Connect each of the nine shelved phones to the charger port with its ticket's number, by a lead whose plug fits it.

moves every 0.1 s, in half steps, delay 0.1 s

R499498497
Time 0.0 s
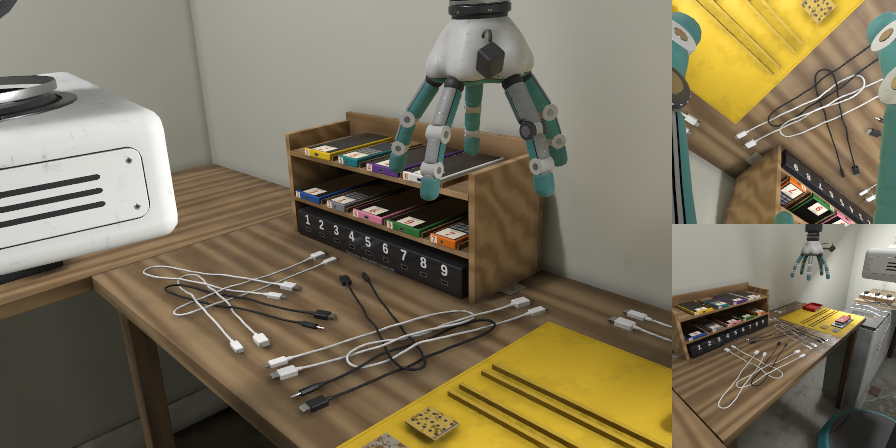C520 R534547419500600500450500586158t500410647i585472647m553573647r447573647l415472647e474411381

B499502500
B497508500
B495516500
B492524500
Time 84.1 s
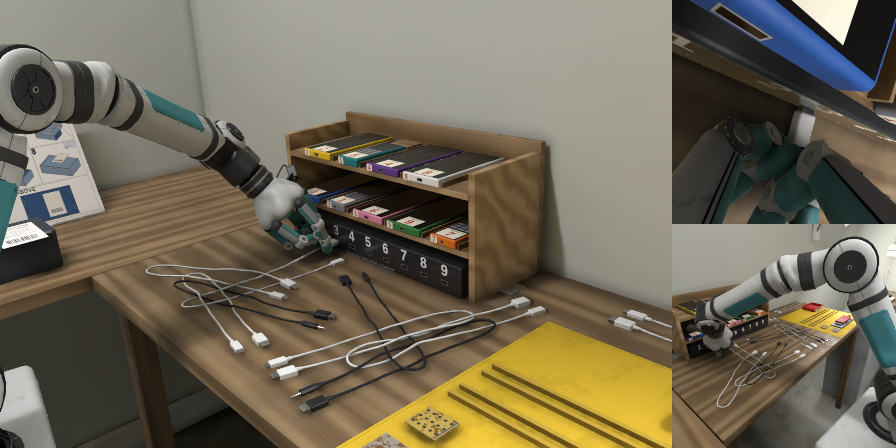C520 R485610529563578500519484403005t500501634i479507590m504516649r514503614l509493616e401522446

R517502507
R517502507
R517502507
hold
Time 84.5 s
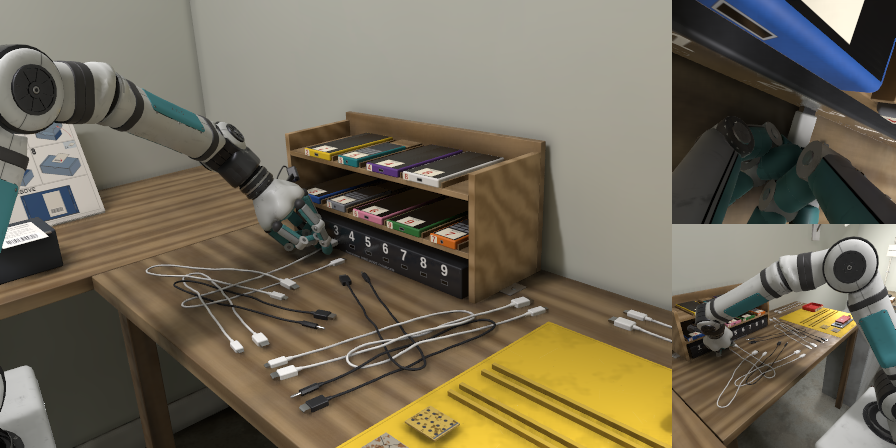C520 R485611529563578500519485403005t500501634i479507590m504516649r514503614l509494616e402522446

hold
R514498503
R513498505
R512498507
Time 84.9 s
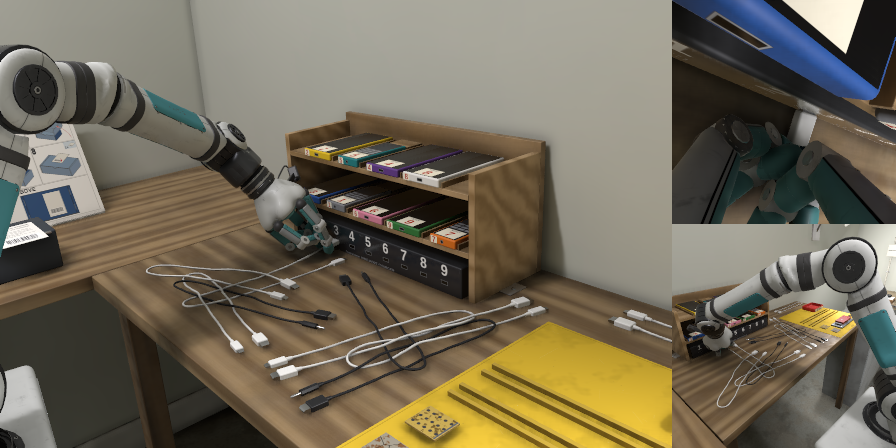C520 R485611529563578500519485403004t500500634i479507590m504516649r514503614l509494616e402522446

hold
R514500503
hold
hold
R508500498i501499503r499497498l501502498
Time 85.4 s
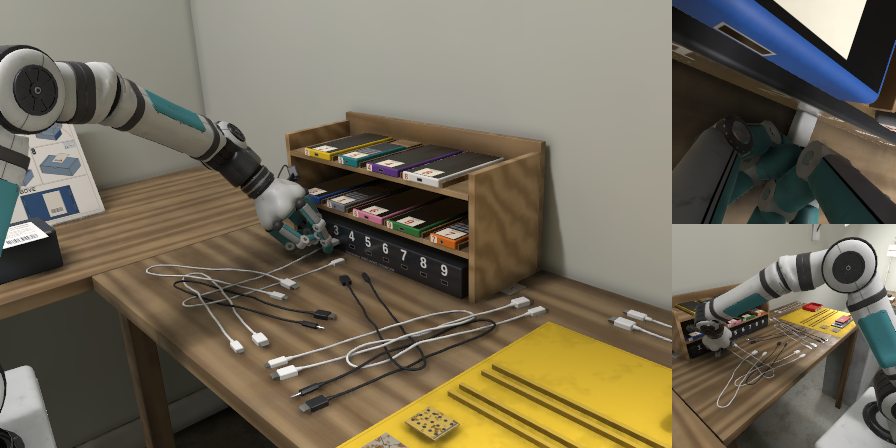C520 R485611530563578501519485403004t500500635i479507590m503515649r514503614l509493616e402522447

R502500492t500499502m502495500
R497500489m502496499
R493500487t500501500
R494500490m500498499
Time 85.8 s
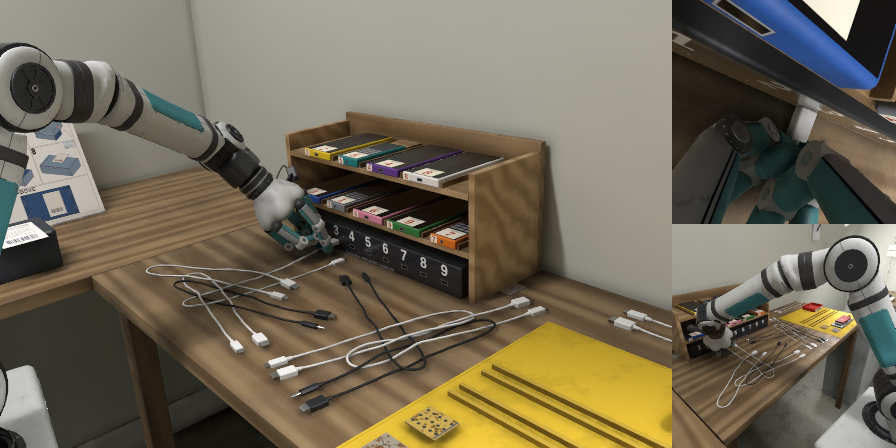C520 R484611528563577501520485403004t500497638i479507590m505512648r514503615l508493616e401521445

Rt500501499m500498500
Rm500499500
hold
hold
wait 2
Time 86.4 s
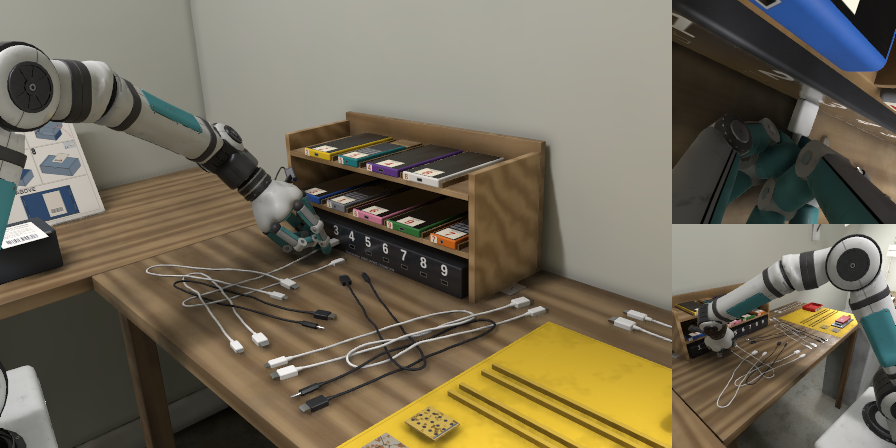C520 R484611528563577501520485403004t500498637i479507590m506512649r514503615l508493616e401521445

R498496499
Rm500499499
Rm500498499
Rm501497499
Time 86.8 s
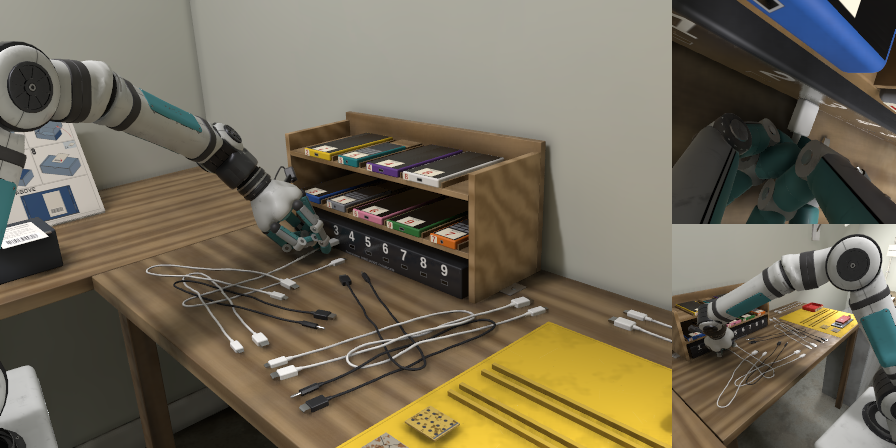C520 R484611528563577501520485403004t500497637i479507590m506511648r514503615l508493616e401521445

hold
Rt500498501m501501500
Rm500502500
Rt500498501m499502500
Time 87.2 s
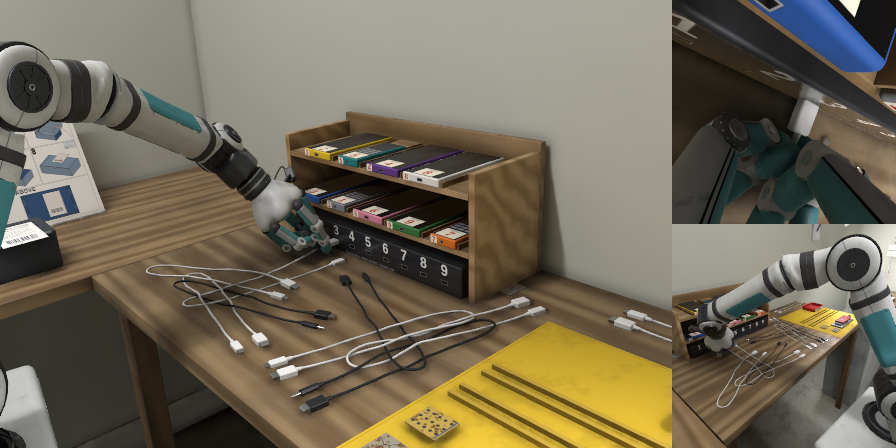C520 R484611528563577501520485403005t500496638i479507590m507511648r514503615l508493616e401521445

Rt500498501m500502500
Rt500498501m502501500
Rt500498501
Rt500498501m503500500
Rt500498501
Rt500498501m502501500
Rt500498501
Rt500498501
Rt500498501m501501500
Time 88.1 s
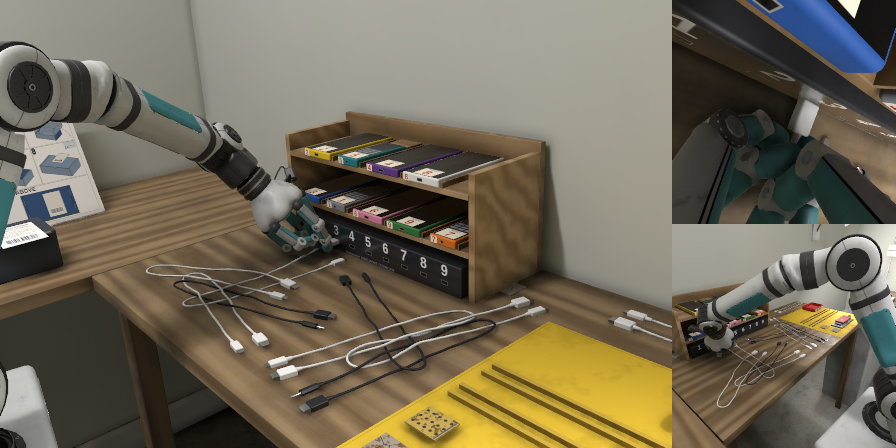C520 R484611528563577501520485403011t500490641i479507590m510514648r514503615l508493617e401521445

Rt500498501m501501500
R499496497503498502500t500483502m505506499r497485486l507512484
R498492495506496506500t500483502m504506499
R496486491510492510500t500484501m503504499r497485486l507512484
R494484490515488515500t500495498r497485486
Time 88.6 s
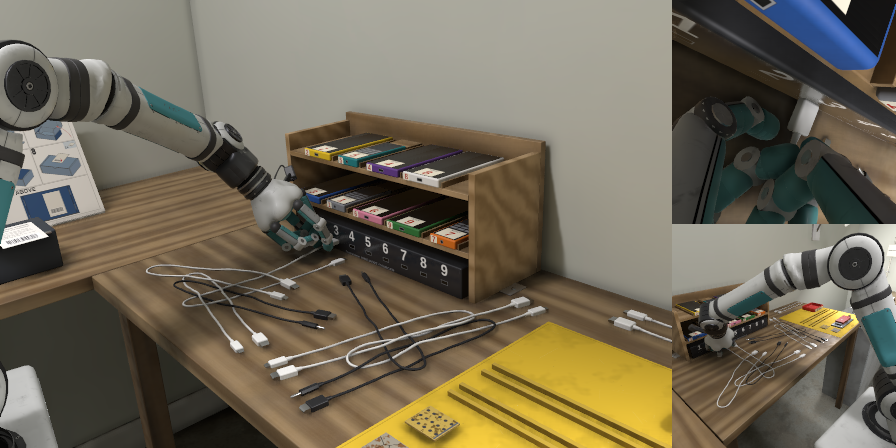C520 R484610528561579505522489403025t500475643i479506590m513519647r514502614l508493616e400519441

R493480492516486516500t500500497
R494480490515486518500t500502497
R495482493514488517500
R497486494511490513500
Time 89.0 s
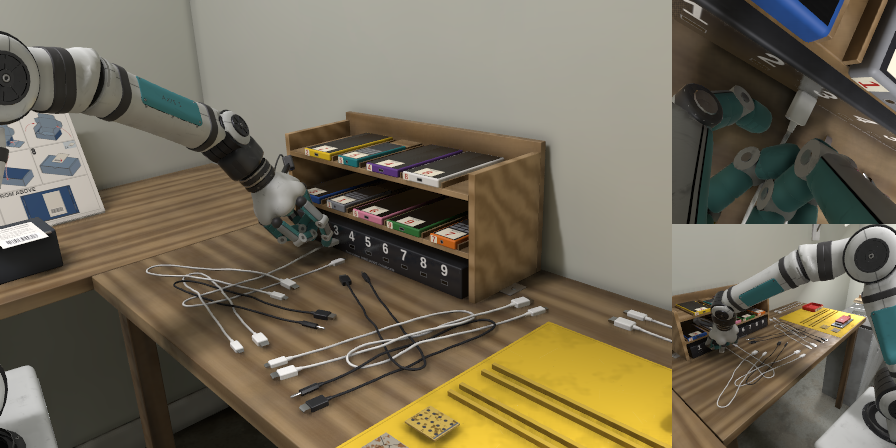C520 R482606526549585520533503405027t500473640i479506590m514519647r514502614l508493616e399516434

R497492494507494508500
hold
R499496497
Rt500499501
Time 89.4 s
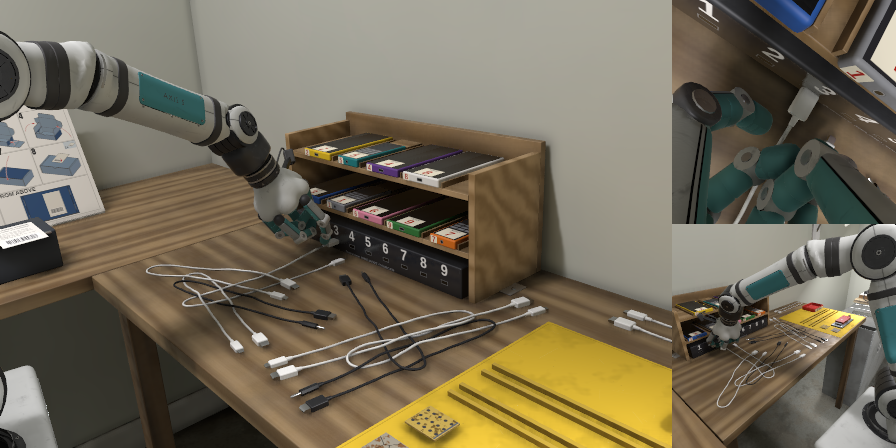C520 R481605526544586525536508407027t500474640i479506590m514519647r514502614l508493616e399515432

hold
Rt500499501
Rt500499501
R501498498t500499501
hold
Rt500498502
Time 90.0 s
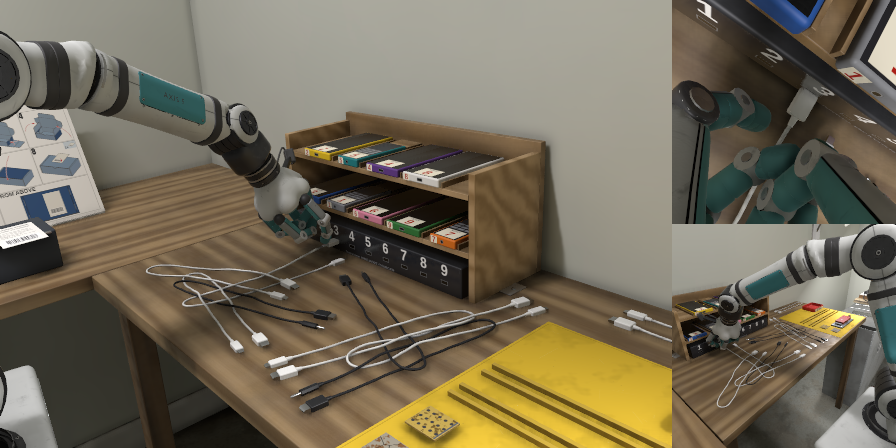C520 R482605526544586525536508407029t500471643i479506590m514519647r514502614l508493616e399515432

hold
Rt500498502
R497496494t500498502
R485484485497500505500t500497502
R474468476493500512500
R469446474490502517500t500498501
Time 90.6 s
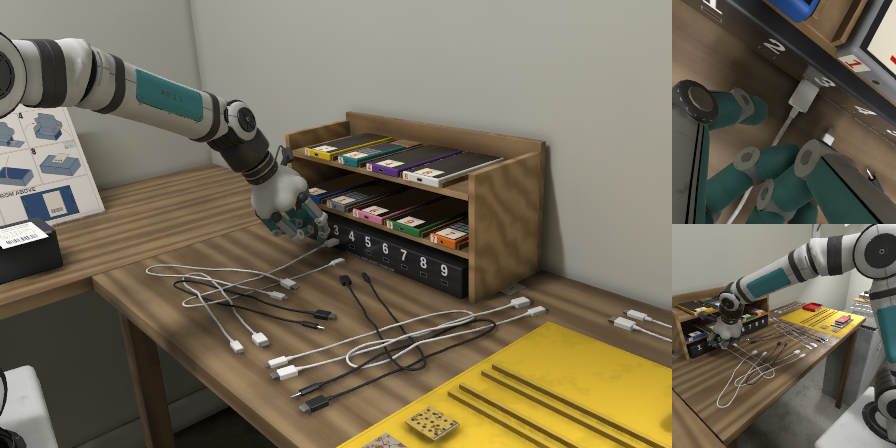C520 R479603524542588523535508407030t500468645i479506590m514519647r514502614l508493616e398515431

R474428476489502519500
R494412494493500517500
R515402511497500514500
R527400517499502513500
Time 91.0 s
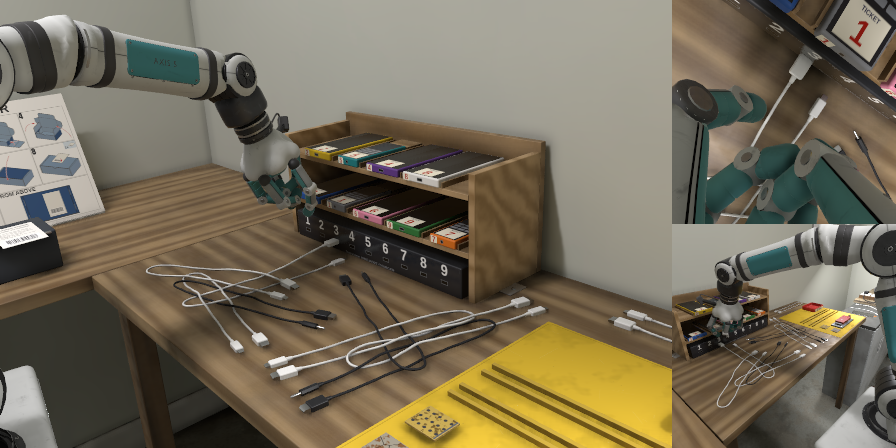C520 R477584522530594517534507406031t500467646i479506590m514519647r514502614l508493616e398514430

R527402517501502514500
R520420513500500512500
R513442510501500507500
R507470504501500503500
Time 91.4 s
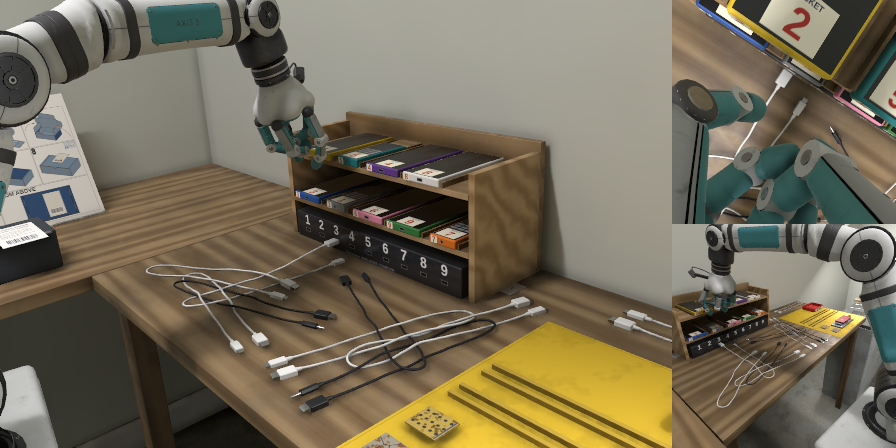C520 R481568525522596517533509406031t500467646i479506590m514519647r514502614l508493616e403517435

R503490499
hold
hold
R496506479t500508492i534490550m500501486r482508512l469496529
R488512459t500505487i596469561m503504487r473520518l402475529
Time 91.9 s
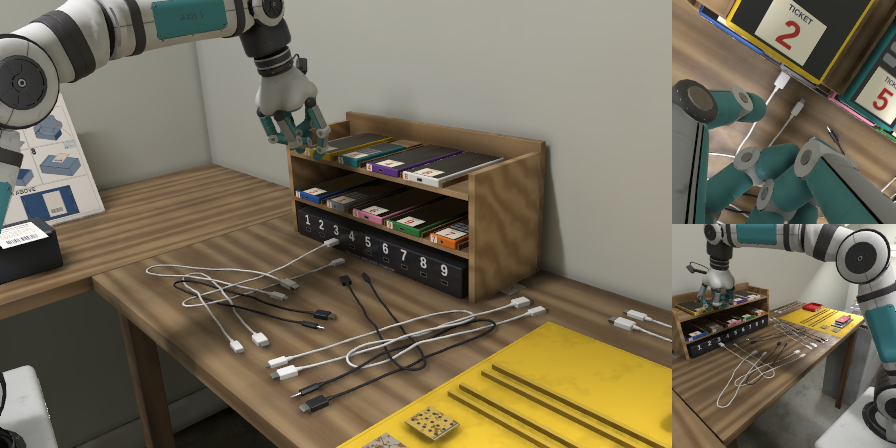C520 R481567525521596517533510406028t500469644i480506598m513518644r512503617l506494621e404517435

R481520439t500501490i631458533m506508492r478519514l390470515
R477528426t500497494m504506496r485515506l409476487
R475532417r491507503l460491482
R475532417l485498490
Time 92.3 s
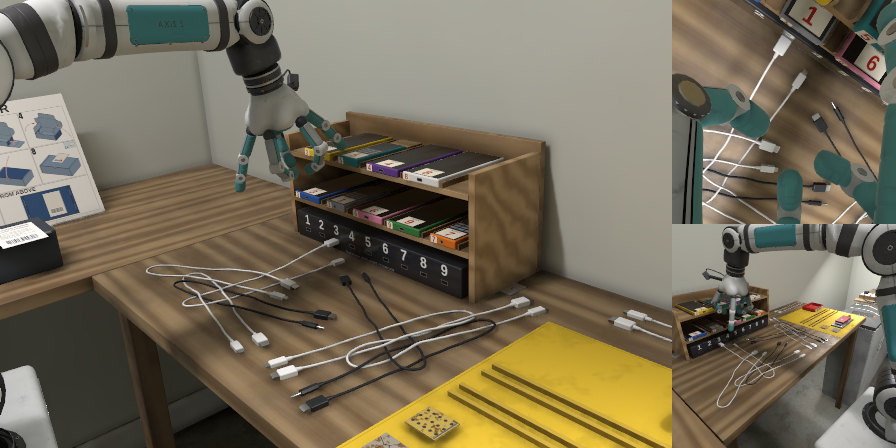C520 R478572512522596518533510406040t500471634i600467639m517524634r489523632l400466639e398513426

R475530417i508498493r496501501l491498492
R478530421r497501500
R480524436
R487518454r499500500l498499498
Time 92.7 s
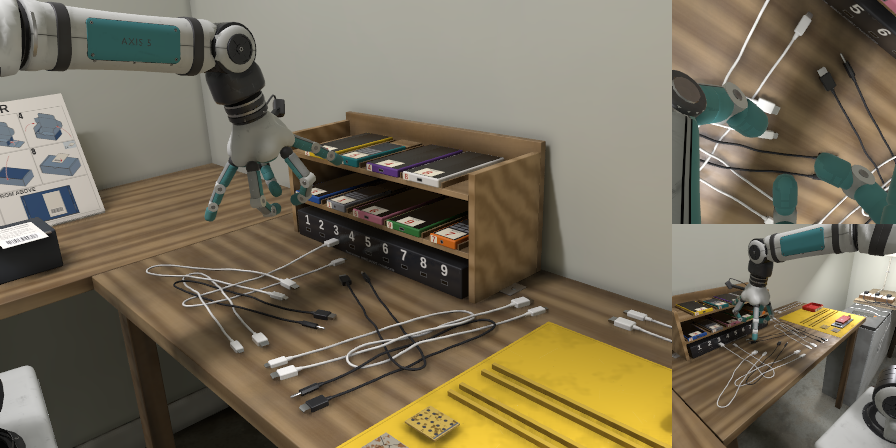C520 R472579493522596518533510406044t500470633i612464629m517524633r483524633l388464629e386510412

R494508474
hold
hold
hold
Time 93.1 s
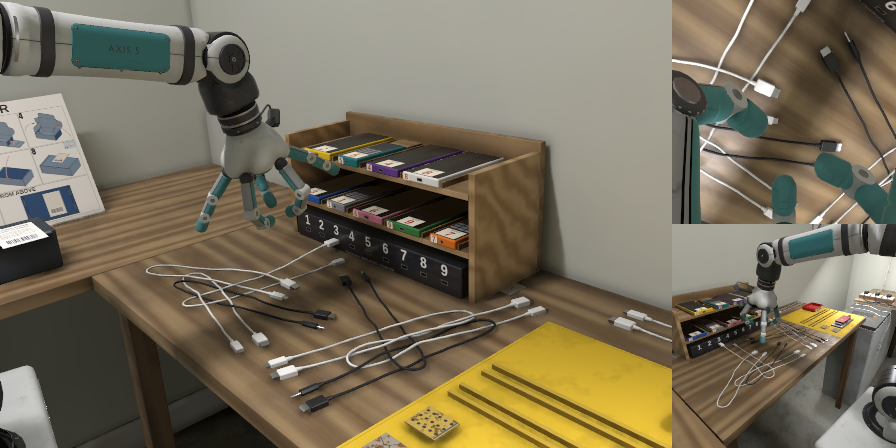C520 R471581490521596518533510406044t500470633i613464629m517524633r483524633l387464629e384510410

hold
R499500497
Re500492500
hold
Re502486501
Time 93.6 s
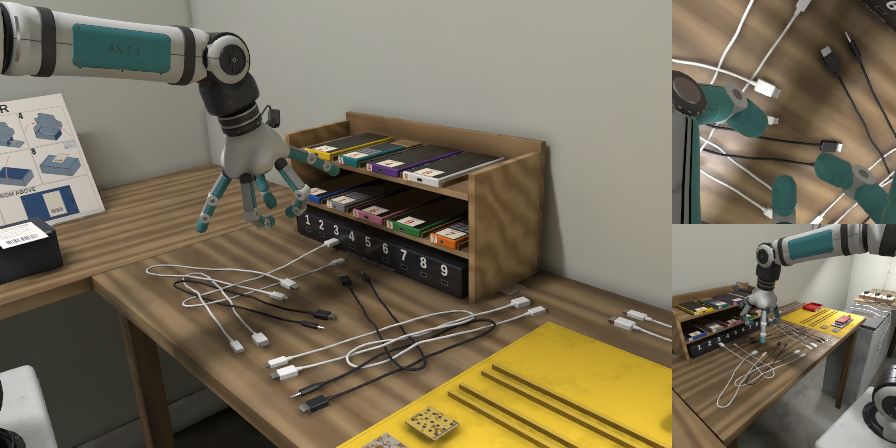C520 R471581490521596518533510406044t500470633i613464629m517524633r483524633l387463629e384509410

Re502482501
Re503478502
Re503478502
Re503476504
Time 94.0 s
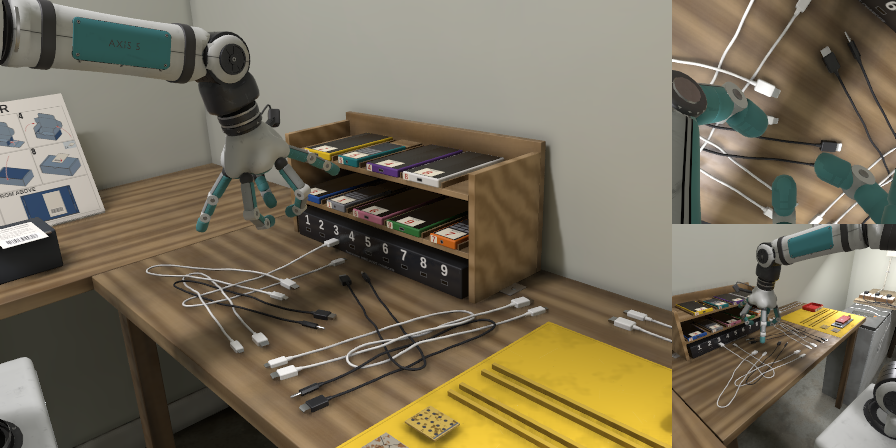C520 R471581490521596517533510406044t500470633i613464629m517524633r483524633l387463629e385504411

Re503472504
R499500497e504470505
Re504468505
Re506466506
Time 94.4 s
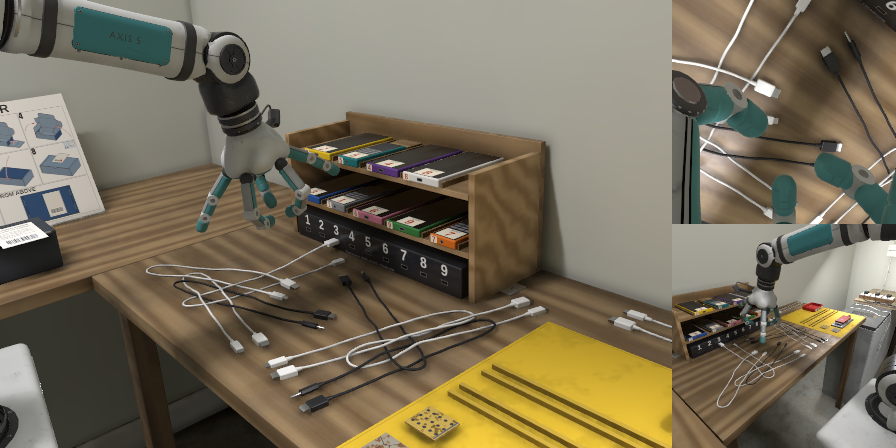C520 R471581490521596517533510406044t500470633i613464629m517524633r483524633l387463629e385499411

Re508464507
Re508462507
Re510460508
Re510460510
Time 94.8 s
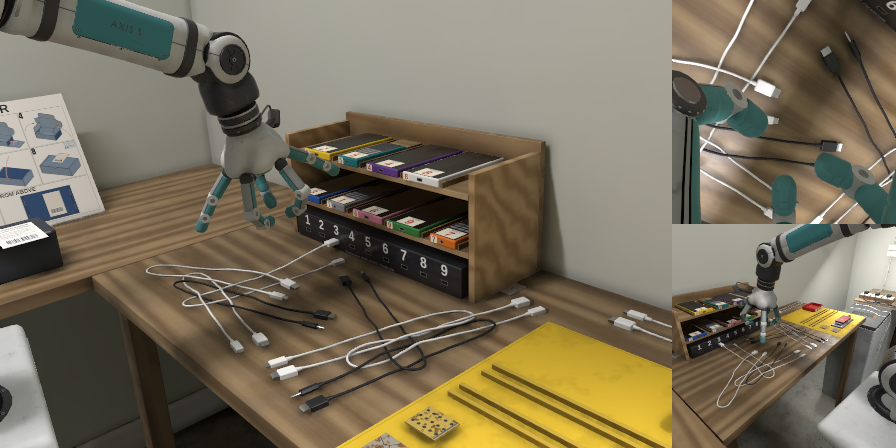C520 R471581490521596517533510406044t500470633i613464629m517524633r483524633l387463629e387492413

Re510460510
Re510460510
Re512460511
Re512460511
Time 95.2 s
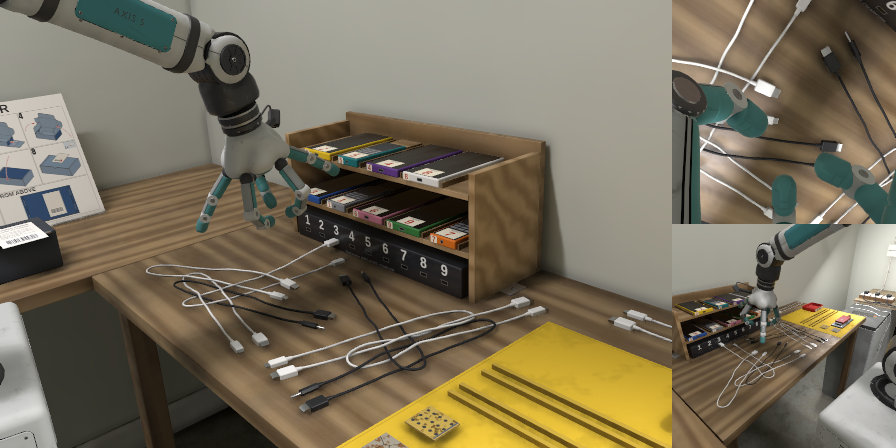C520 R471581490521596517533510406044t500470633i613464629m517524633r483524633l387463629e389483415

Re514462512
Re514462512
Re514462512
Re516462513
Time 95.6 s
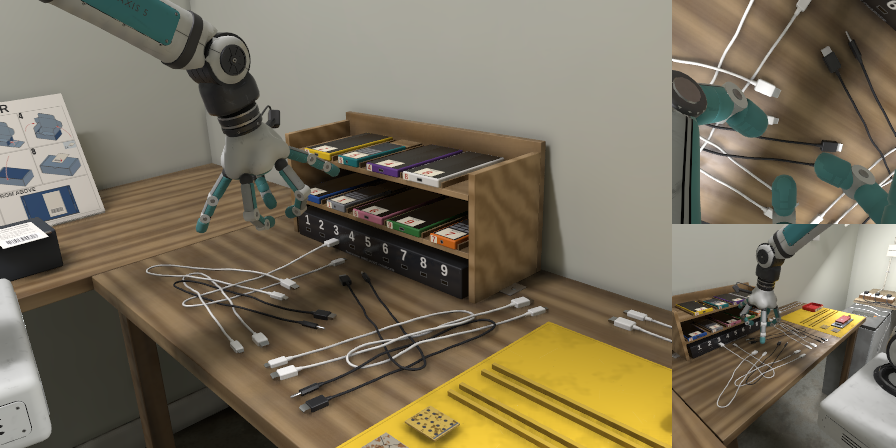C520 R471581490521596517533510406044t500470633i613464629m517524633r483524633l387463629e392474417

Re516462516
Re516462516
Re516464516
Re516466516
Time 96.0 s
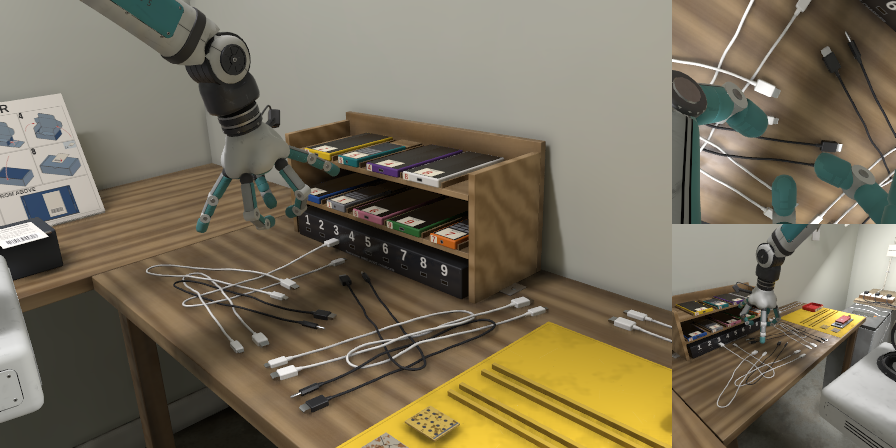C520 R471581490521596517533510406044t500470633i613464629m517524633r483524633l387463629e396464422

Re516466516
Re518466517
Re518466517
Re518468517
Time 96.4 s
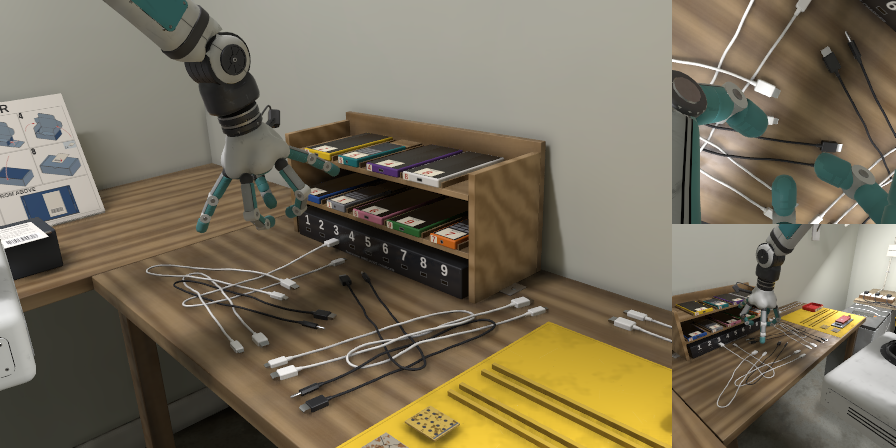C520 R471581490521596517533510406044t500470633i613464629m517524633r483524633l387463629e399458424

R499496497e518470517
Re515474515
Re514480512
Re510484510
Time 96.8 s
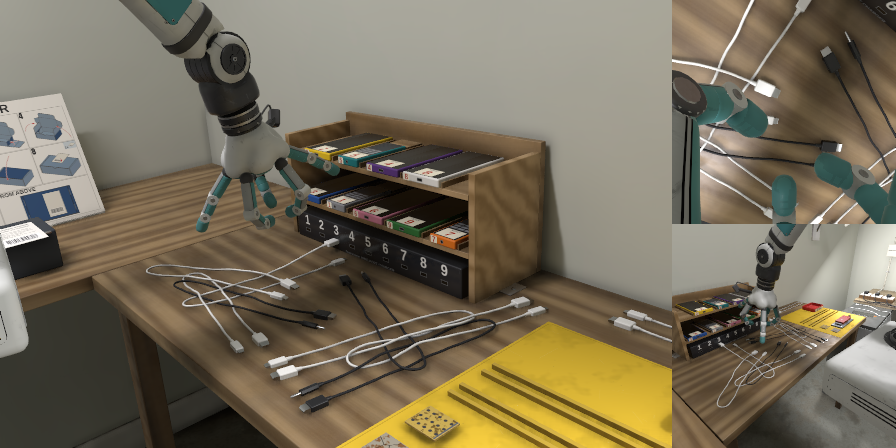C520 R471581490521596517533510406044t500470633i613464629m517524633r483524633l387463629e403451428

Re509486509
Re510488508
hold
Re504492505
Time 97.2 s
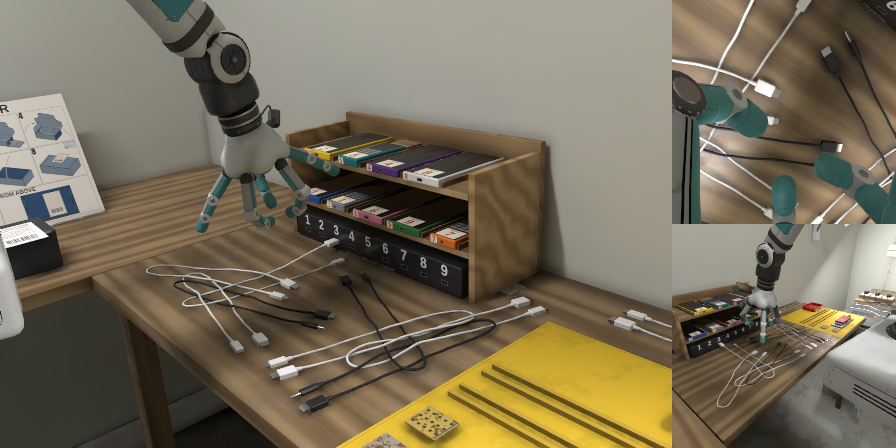C520 R471581490521596518533510406044t500470633i613464629m517524633r483524633l387463629e406448430

hold
R499496497
hold
hold
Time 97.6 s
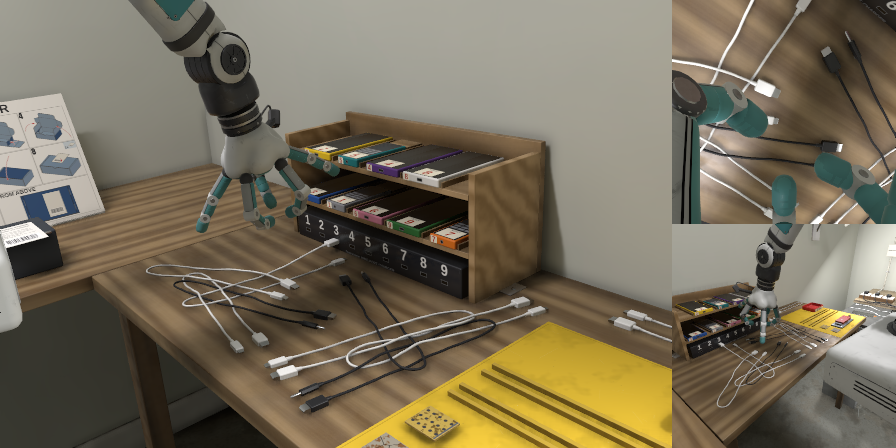C520 R471581490521596517533510406044t500470633i613464629m517524633r483524633l387463629e406447431

hold
R498498492505504503500
R497498489510510506500
R496500486515516506500
R497502485518520508500
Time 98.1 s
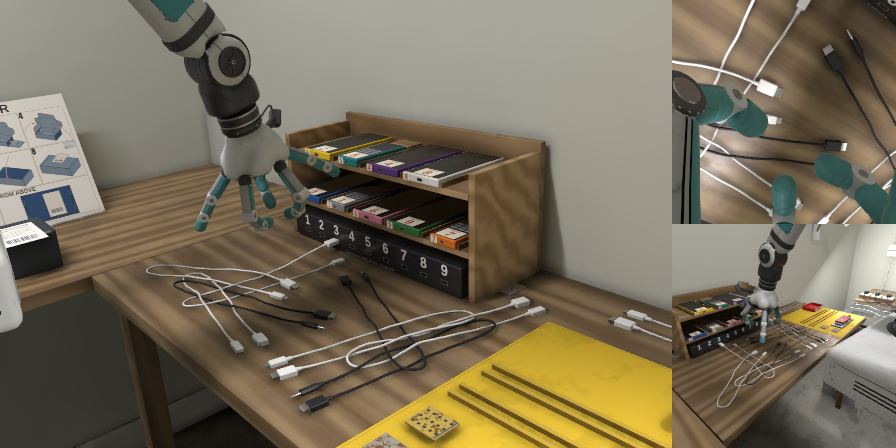C520 R471581489520596521527516405044t500470633i613464629m517524633r483524633l387463629e406447429

R495504484519522506500
R495504481518524505500
R493504480514524503500
R494504478512522502500
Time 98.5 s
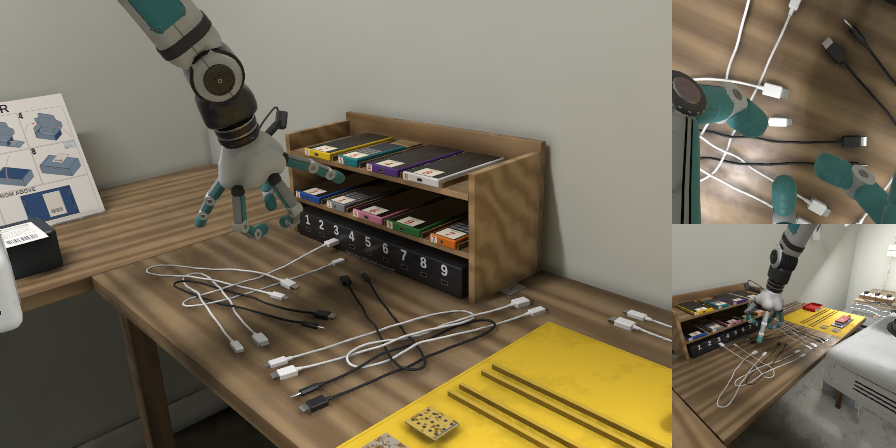C520 R470582487519593530512528405044t500470633i613464629m517524633r483524633l387463629e406446427

R493506480511522501500
R495506481507522499500
R495504481505520498500
R495504481505520498500
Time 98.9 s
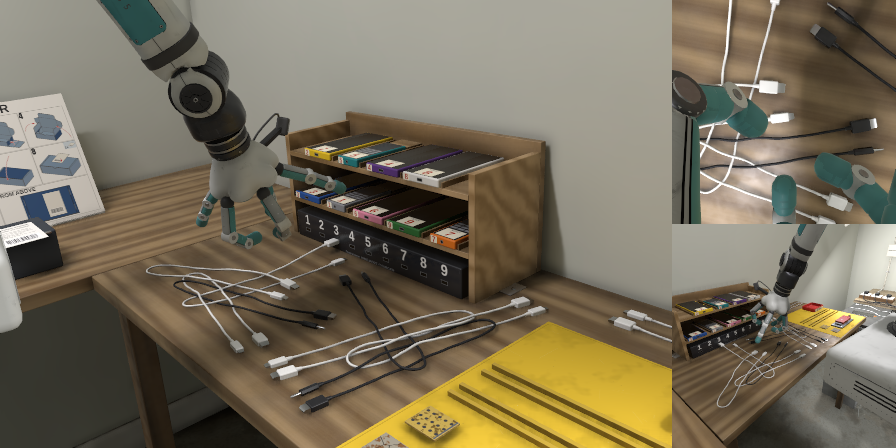C520 R469584483525591533494536407044t500470633i613464629m517524633r483524633l387463629e404445425

R493506480503522499500
R492506482503520499500
R494506483501520498500
R495506481501520498500
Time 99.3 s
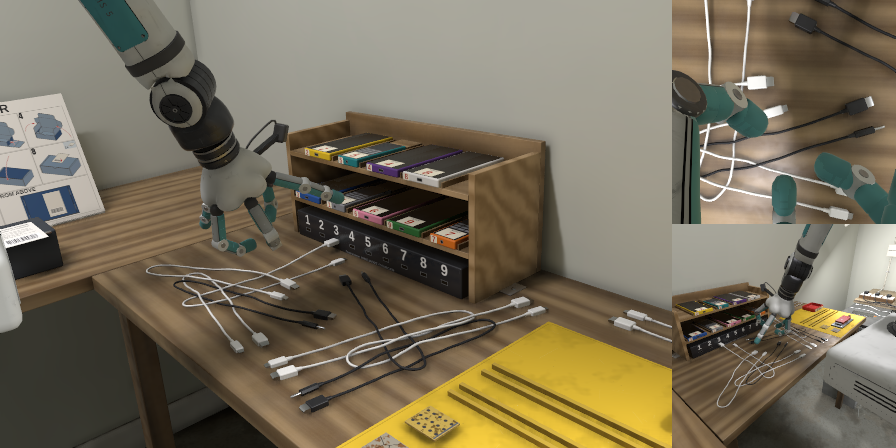C520 R468585479531590531479538410044t500470633i613464629m517524633r483524633l387463629e403445424

R494506483501520498500
R494506483501520498500
R493506480501520498500
R493506480501520498500
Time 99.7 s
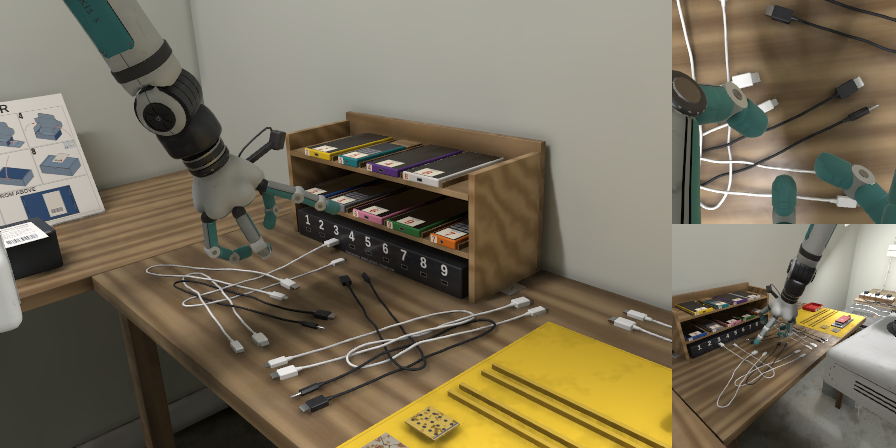C520 R467587476536589528468540414044t500470633i613464629m517524633r483524633l387463629e402444424

R494506483503518499500
R494506483501518498500
R495506481501518498500
R495506481501518498500
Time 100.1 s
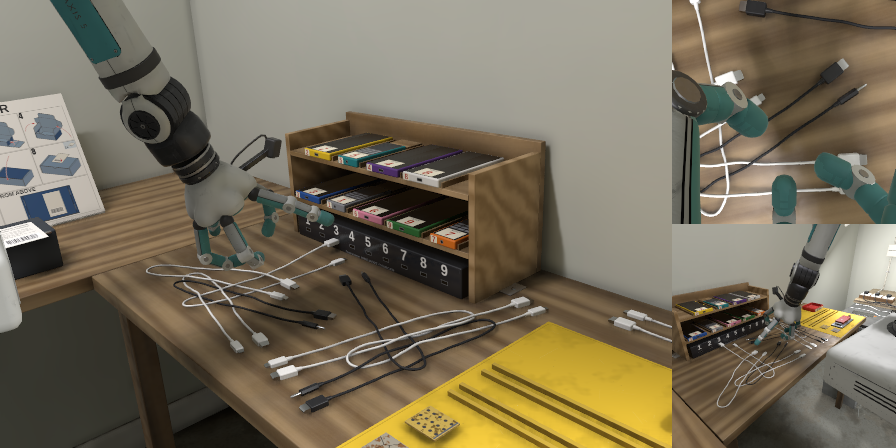C520 R466588472541588523456541420044t500470633i613464629m517524633r483524633l387463629e402444425

R495506481499518497500
R494506483497518496500
R494506483497518498500
R494506483496518500500
